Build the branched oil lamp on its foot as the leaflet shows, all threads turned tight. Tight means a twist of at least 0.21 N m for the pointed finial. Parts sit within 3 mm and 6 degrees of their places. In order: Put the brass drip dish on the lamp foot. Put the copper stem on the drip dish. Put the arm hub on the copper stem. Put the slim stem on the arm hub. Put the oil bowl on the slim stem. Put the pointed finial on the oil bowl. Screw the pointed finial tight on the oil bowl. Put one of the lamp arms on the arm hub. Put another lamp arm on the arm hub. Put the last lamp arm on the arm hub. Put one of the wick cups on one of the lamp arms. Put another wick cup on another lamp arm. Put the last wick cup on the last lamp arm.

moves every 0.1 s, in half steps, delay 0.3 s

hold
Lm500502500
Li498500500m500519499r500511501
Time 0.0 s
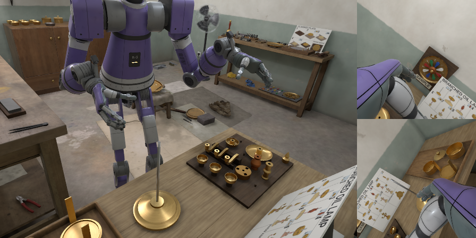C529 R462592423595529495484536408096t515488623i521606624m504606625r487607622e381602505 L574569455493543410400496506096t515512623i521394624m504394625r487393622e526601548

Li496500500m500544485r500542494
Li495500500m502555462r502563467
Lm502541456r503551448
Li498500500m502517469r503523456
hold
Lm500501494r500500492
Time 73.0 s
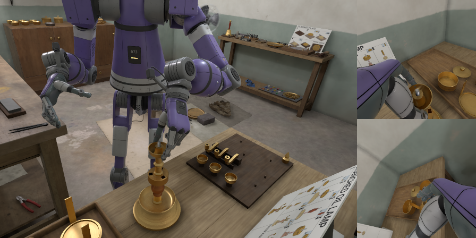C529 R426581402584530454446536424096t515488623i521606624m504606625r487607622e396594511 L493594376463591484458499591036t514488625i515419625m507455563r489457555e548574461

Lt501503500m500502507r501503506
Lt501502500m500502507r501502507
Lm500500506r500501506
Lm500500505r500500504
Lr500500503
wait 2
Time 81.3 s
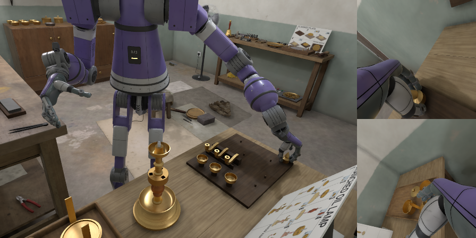C529 R426581402584529454446535424096t515488623i521606624m504606625r487607622e396594510 L621647441500600500401500484028t515475625i523433626m507432625r490460566e568565499

Li500500499m500505500
Lt500497500i500503499m500501500
Lt501491498i500506498m499502498r500500499
Lt501487497i499508499m499504498r500500497
hold
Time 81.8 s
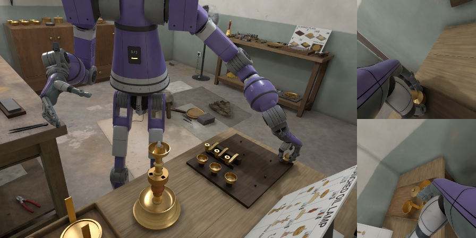C529 R426581402584529454446535424096t515488623i521606624m504606625r487607622e396594510 L621647441500600500401500484024t515476625i524437626m507438626r490460566e568565499

Lr500500497
Lt501490498i499507498r500500497
Lm500504498r500500497
Lr500500497
L500500500
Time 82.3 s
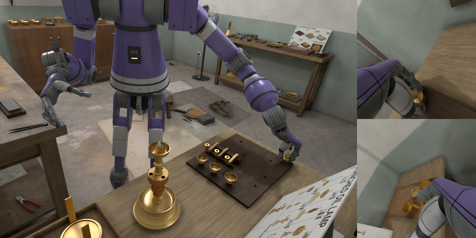C529 R426581402584529454446535424096t515488623i521606624m504606625r487607622e396594510 L621647441500600500401500484021t515474624i524439626m506439625r490460563e568565499

L500488500r500499497
L498472501
L493462497500502500500
L484458491500506500500m500503499r500499498
L463458477500516500500t501488497i498507497
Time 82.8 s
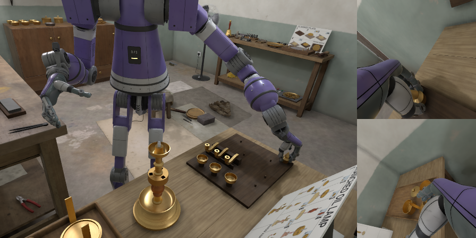C529 R426581402584530454446536424096t515488623i521606624m504606625r487607622e396594510 L621646441500600500401500484021t515474625i524439626m506439625r490459559e569565499

L438460465501526502500t502486496i498508497m500504498r500499499
L423460458501532502500t502485496i498509497m500505498r500499499e512478511
L415458453500536500500e513476505
L417458452500536500500e511480498
L416456451501536502500e509486492
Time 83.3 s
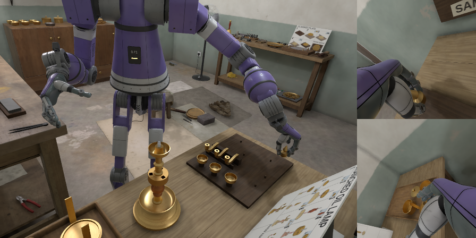C529 R426581402584529454446535424096t515488623i521606624m504606625r487607622e396594510 L613636436500600500400500495020t514474624i524439626m506439625r490458556e572560504

L417458452501534502500e510486486
L414456452499536503500e509488477
L414454452498536501500e508490476
L415458453500536500500e504496471
L414456452501536502500e503498464
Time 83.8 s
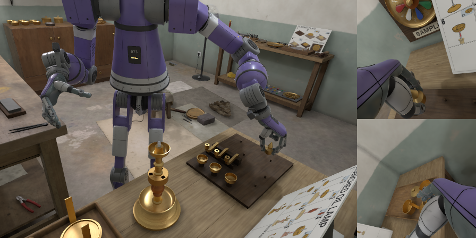C529 R426581402584530455446536424096t515488623i521606624m504606625r487607622e396594511 L592625424500600500403500525020t515474624i524439626m506439625r490457555e574555503

L417456452499534503500
L417458452501534502500
L417458452500536500500
L417458452498536501500
L415456453499536503500
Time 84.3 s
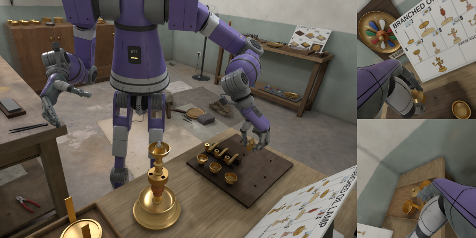C529 R426581402584529454446535424096t515488623i521606624m504606625r487607622e396594511 L566612410500600500419500559020t515474624i524439626m506439625r490457555e575554494

L414456452501534502500
L414456452500534500500
L414456452498536501500
L417458452498536501500
L418458454500534500500
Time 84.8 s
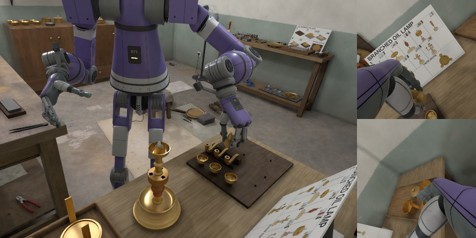C529 R426581402584530454446535424096t515488623i521606624m504606625r487607622e396594511 L543600397500600501443499582020t515474624i524439626m506439625r490457555e570560480

L415456453501536502500
L420458453499534503500
L429464459498530501500i498511496
L447472471498522501500
L466480482500514500500
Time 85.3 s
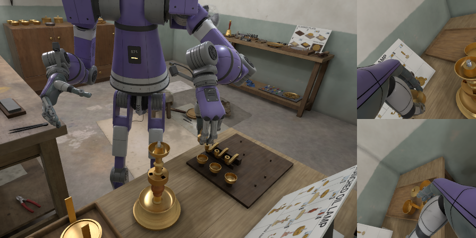C529 R426581402584530454446535424096t515488623i521606624m504606625r487607622e396594511 L520588383500600501474499597020t515474624i524439626m506439625r490457555e560564462

L484490491
hold
L500500500498500501500
hold
hold
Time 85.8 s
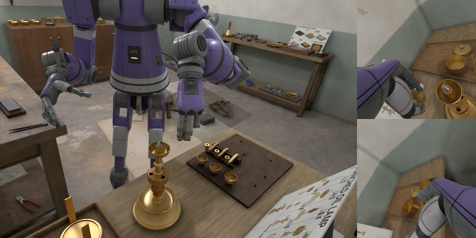C529 R426581402584529454446535424096t515488623i521606624m504606625r487607622e396594511 L507582376500600501492499600020t515474624i523439626m506439625r490457555e553563451

L486500500
L470502499
L452502496e472504476
L441504494
L446504495
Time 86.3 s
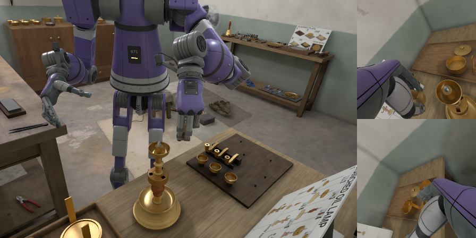C529 R426581402584530454446535424096t515488623i521606624m504606625r487607622e396594511 L506582376500600500492500600020t515474624i523439626m506439625r490457555e552564451

L462502497
L480500499
hold
L500504500
L500510500
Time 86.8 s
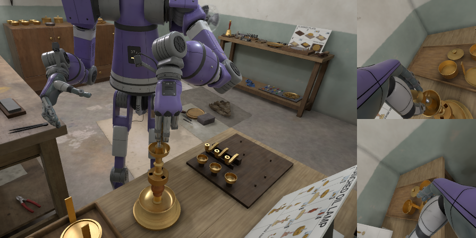C529 R426581402584529454446536424096t515488623i521606624m504606625r487607622e396594510 L493583375500600500492500600020t515474624i523439626m506439625r490457555e543565445

L500514500
L500512500
L500512500
L501514502
hold
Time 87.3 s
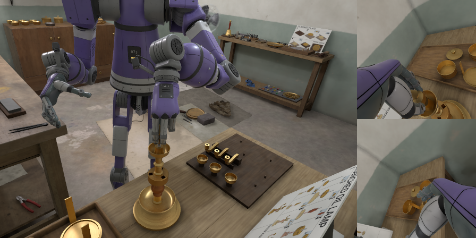C529 R426581402584529454446535424096t515488623i521606624m504606625r487607622e396594510 L492585375500600500492500600020t515474624i523439626m506439625r490457555e543566445

hold
hold
L499500503500526500500t501487497m500504499
L499500503500552500500t501488497m500503499
L499502503503574501500i499510497
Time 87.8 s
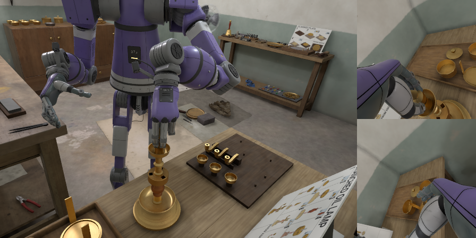C529 R426581402584529454446536424096t515488623i521606624m504606625r487607622e396594510 L492587375500600500492500600020t515474624i523439626m506439625r490457555e543567446

L499502503503590501500t501489498
L501502504500594500500t501490498
L501502504500596500500i498509497m500503499
L501502504501596502500t502491498
L502502503501598502500t502492498m500503499
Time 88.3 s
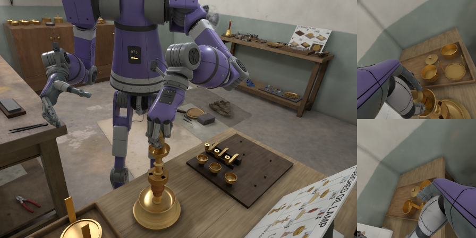C529 R426581402584529454446535424096t515488623i521606624m504606625r487607622e396594511 L492587375500600501543499590020t514474624i524439626m506438625r490457555e551562449

L502502503500596500500i499508497
L502502503500596500500
L502502503502598499500t502490498i499509497
L502502503502594499500
L502500503500580500500t502489498i498509497
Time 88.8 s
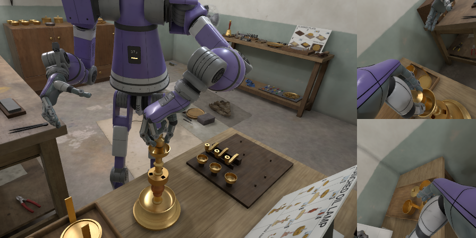C529 R426581402584530454446536424096t515488623i521606624m504606625r487607622e396594511 L492587375500600500597500522021t514474624i524439626m506438625r490457555e549555441

L502500503499560498500
L502500503501534497500
hold
hold
L503502501500494500500t503491498i499506498
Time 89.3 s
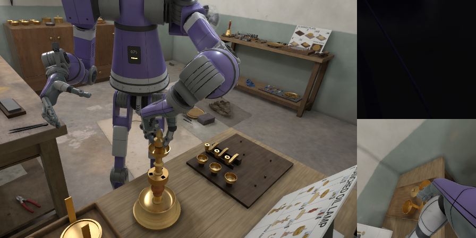C529 R426581402584530454446536424096t515488623i521606624m504606625r487607622e396594510 L492587376500600500584500446021t514474624i523439625m506438625r490457555e534547428

L503502501500490500500t501497500i500502500m500501500
L503502501499490498500t500501500i500499500m500499500
L501502502499486498500t500501500i500499500m500499500
L500502500500468500500t501502500i500498500m500498500
L501500497500446500500t501502500i500497500m500498500
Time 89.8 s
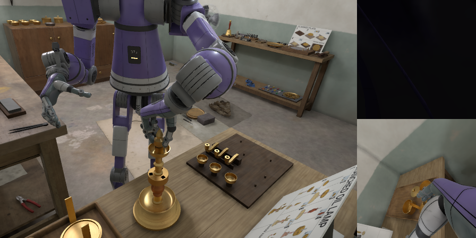C529 R426581402584529454446535424096t515488623i521606624m504606625r487607622e396594510 L492587376500600500583500444021t513475625i523439625m506438625r490457555e533546427

L502500499498424501500t501505500i500493500m500493500r500501502
L500500500498406501500t501503500i500492500m500492499r500501505
L500498500499400503500t501500500r500503506
L499498498499398503500m500498500r500502506
L499500498498398501500r500501505
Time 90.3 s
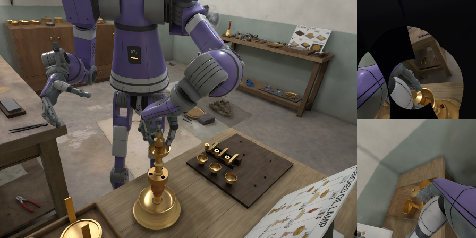C529 R426581402584529454446536424096t515488623i521606624m504606625r487607622e396594510 L492588376501600500598499481029t514478625i523435625m506434626r490457556e541552434

L499500498498400501500r500500504
L499498498499400503500
L500500500499400503500
L500500500500402500500
L501500497500400500500
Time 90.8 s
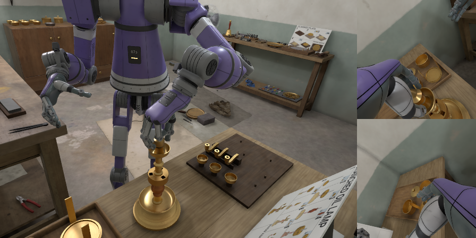C529 R426581402584529454446535424096t515488623i521606624m504606625r487607622e396594510 L492588375501600501572499569035t515478625i523429625m506428625r490460565e553559447

L499500498500398500500
L500502500502402499500t500496500i500503500m500503500
L500500500501416497500t500494500i500505500m500505500
L500500500501436497500t500494500i500505500m500505500e446502474
L499502503502462499500t500494500i500505500m500505500
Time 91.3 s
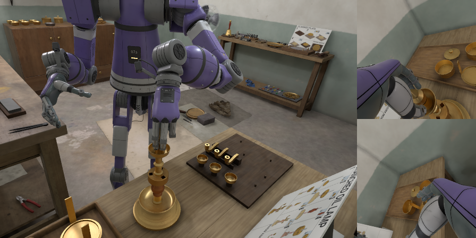C529 R426581402584530454446535424096t515488623i521606624m504606625r487607622e396594510 L493587375499600500486500599035t515478625i523429625m506428625r490460566e543566446

Lt501498500i500502500m500502500
L500502500t501495498i500501499m500501499
L500500500502506499500t501491497i500503498m500502498r500500498
L499500498502526499500t501488496i499505498m500503498r500500497
L499500498500552500500t501489497
